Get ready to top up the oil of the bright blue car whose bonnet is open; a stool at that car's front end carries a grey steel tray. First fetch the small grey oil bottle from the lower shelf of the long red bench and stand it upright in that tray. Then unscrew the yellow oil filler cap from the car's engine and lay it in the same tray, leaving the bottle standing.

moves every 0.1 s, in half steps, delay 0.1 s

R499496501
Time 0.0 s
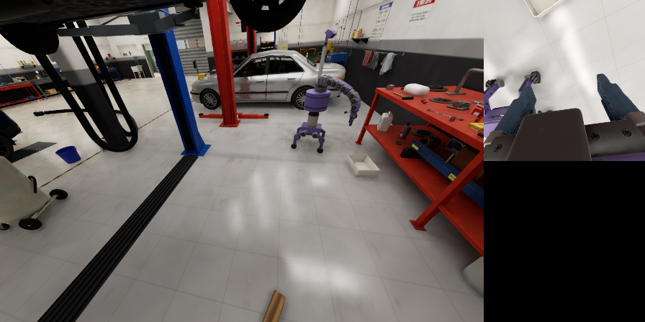C536 R832728736500600500456500410094e808627774

R499500501
R499512501e500520497
R500520500
R501516501e500524497
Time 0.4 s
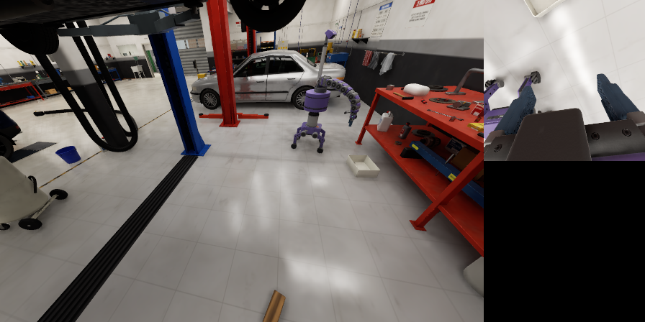C536 R832731735500600501456501410094e808628774

hold
hold
R499494501
hold
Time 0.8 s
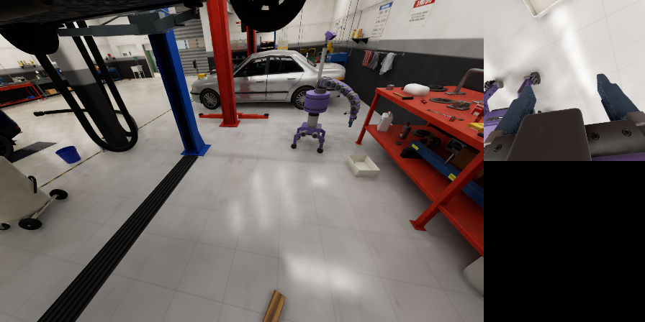C536 R832732735500600500456500410094e808630774

hold
B501500499
B507498496
B516496491
B526494486
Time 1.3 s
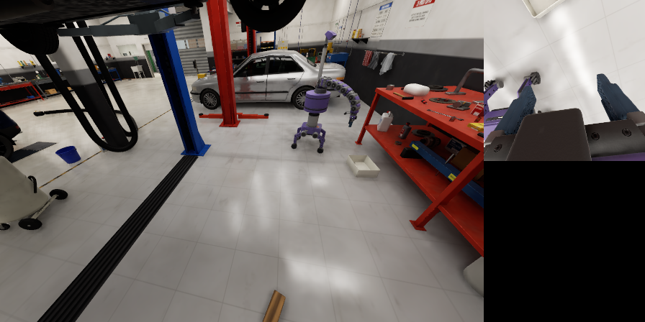C536 R833732734500600500455500411094e808631773

B534492481
B542490476
B549487472
B555486468
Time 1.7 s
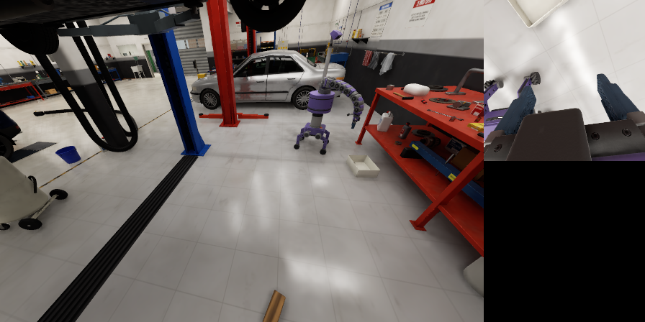C536 R836732717500600500448500414094e814631758

B560485466
B564484464
B567483462
B567482461
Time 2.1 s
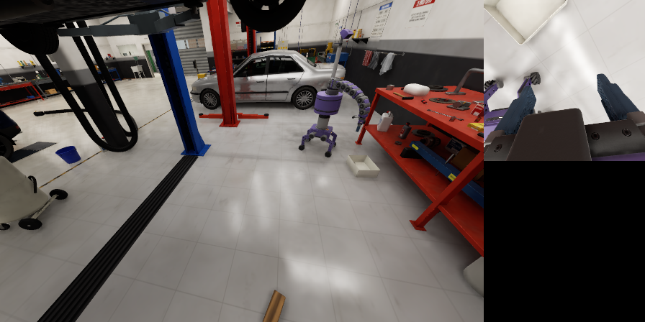C536 R837732696500600500441500420094e819631742

B566482462
B564483463
B562484465
B557486467
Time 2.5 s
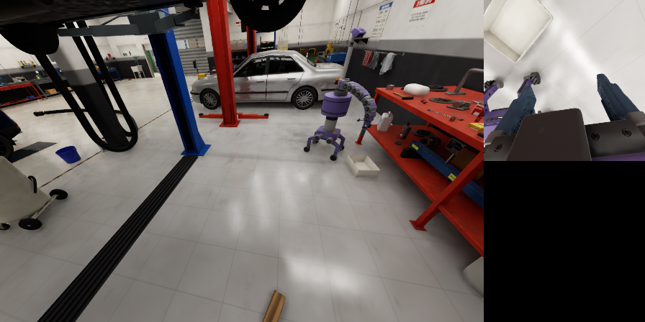C536 R836732671500600500432501427094e823631718

B551487471
B545489474
B538491479
B529493484
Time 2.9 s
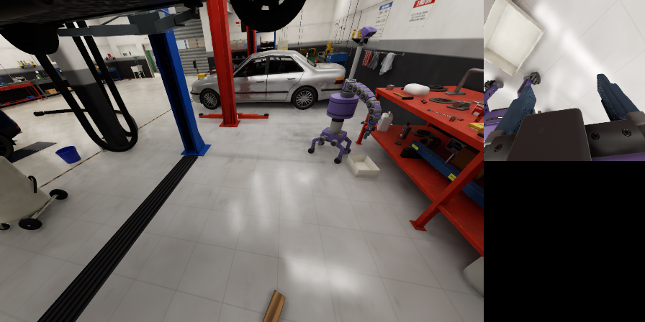C536 R834732652500600500426501433094e826631699

B520495489
B510498494
hold
hold
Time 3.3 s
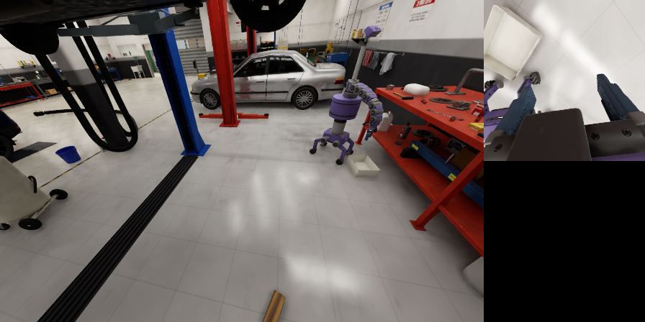C536 R833732645500600501424501435094e826630691

hold
hold
hold
hold
R503498500
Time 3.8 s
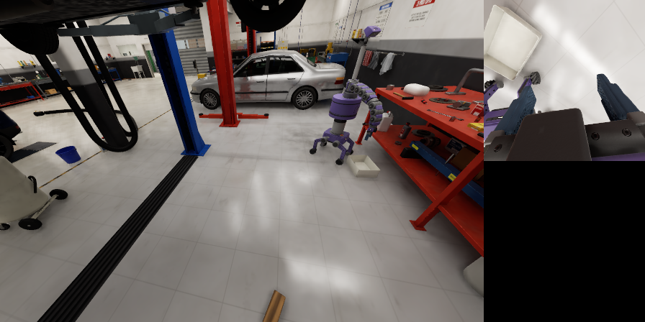C536 R833732646500600500424500435094e826630691

R507500496497500500500
R514502489494500500500
R524504482492500497500
R534508478490502496500
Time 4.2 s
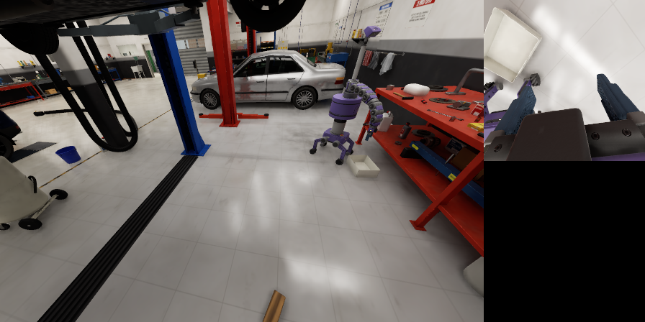C536 R836733644501600498424499435094e828632691

R542510474487502495500
R552512467485502495500
R560514462483502494500e541512482
R569516462482502493500
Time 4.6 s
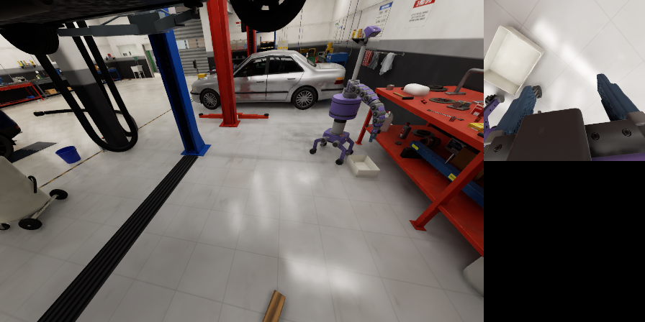C536 R845736637504599488423496437094e834635689

R579516461479502492500
R581514461476502490500
R589516459475502488500
R594516462475502488500
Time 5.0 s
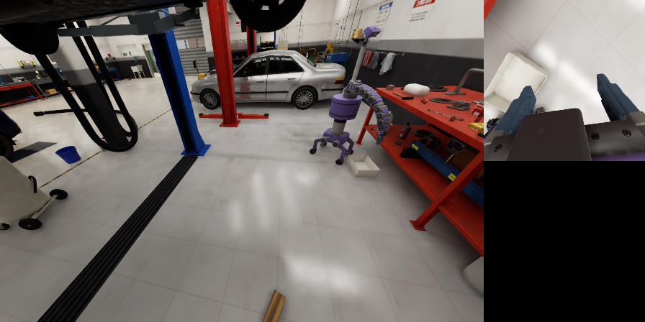C536 R862740628510596473421491439094e844640688

R601514467473504487500
R605510468472504485500
R607508473473502484500e578520495
R607506478473502484500
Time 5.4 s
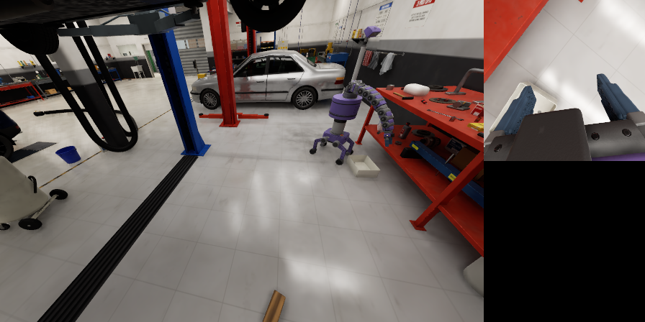C536 R881744621517589458419489442094e854645688

R605502485472504482500
R606498492472502482500
R605494497472502482500
R603494504474502481500
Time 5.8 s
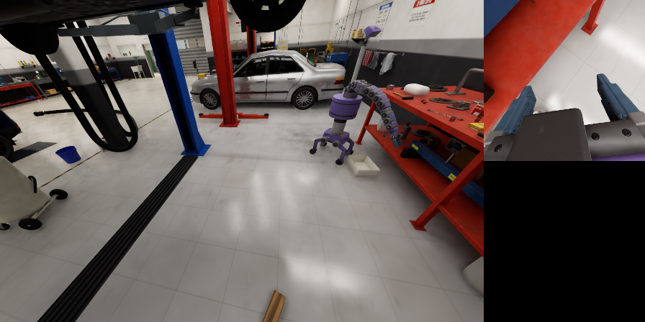C536 R903745617527577442417488446094e870651689

R596492510475502480500e565538524
R593490519475500480500e567536527
R587488524476500481500e564534530
R580484526476498481500e557534531
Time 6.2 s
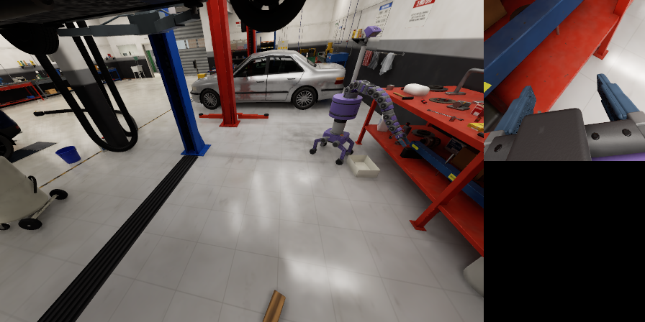C536 R925745618536561429415491448094e884657694

R574482528479498481500e552532531
R566480531481498483500e549530531
R560480534481498483500e545530532
R553480532482498484500e542528532
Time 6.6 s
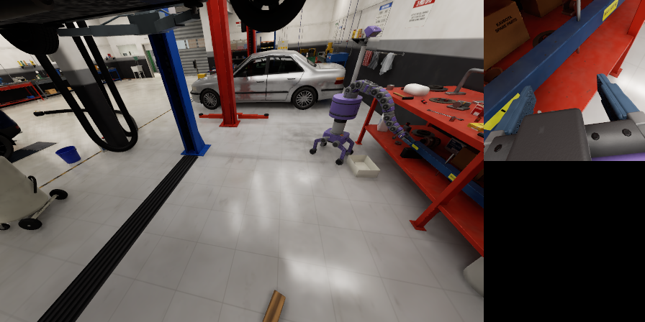C536 R942741625545542421415495448094e898664702

R547480532483498486500e535524530
R540478528485498487500e528520526
R535482528489496488500e528520523
R528484526490496490500
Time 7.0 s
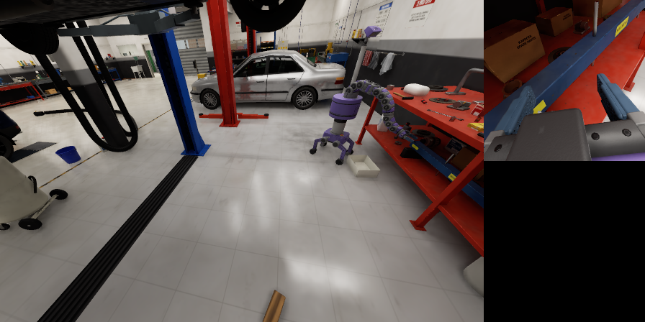C536 R951738631550529418415498447094e904667706

R521488522492498491500
R518490519493498493500
R511492514496498496500
R505494509
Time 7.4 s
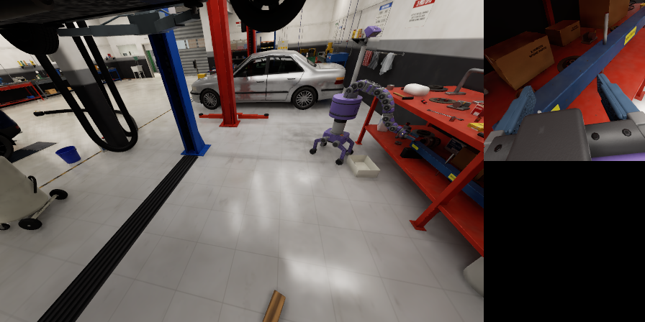C536 R957735635553521418416500445094e907669710

R500496503499500499500
hold
hold
hold
